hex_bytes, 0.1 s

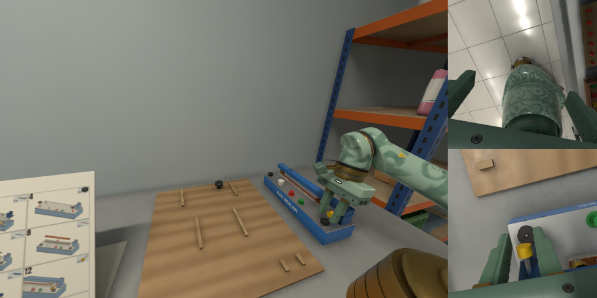R 299 323 336, -19 98 -5, -28 0 96, 27. L -368 359 -223, 6 100 -5, 25 3 97, 110. Base. Head -46 20. Camera 422, 0 35 94, 100 0 0

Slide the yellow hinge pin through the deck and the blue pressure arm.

81F8017FF7F67637FFC07800800800800800800000800800800800800
